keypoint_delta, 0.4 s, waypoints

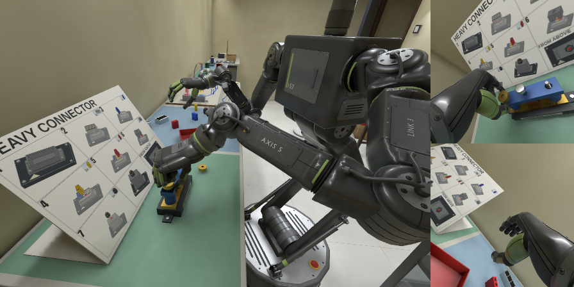R -148 263 782, -58 81 -13, -73 -58 -36, 51, tips 15 14 124, 21 80 126, 4 80 125, -12 81 122, -27 83 110. L -109 331 364, -19 98 -2, 97 20 15, 16, tips 14 -25 124, 15 -68 126, 6 -44 68, -9 -40 60, -21 -39 55. Base. Camera 427, 1 51 86, 100 -2 0

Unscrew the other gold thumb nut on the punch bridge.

R500500499503503501497498498t500500500i500500500m500502500r500500500 L544511474474499504452480524t501509500i500491499m500500505r500500504l500500500 B500500500
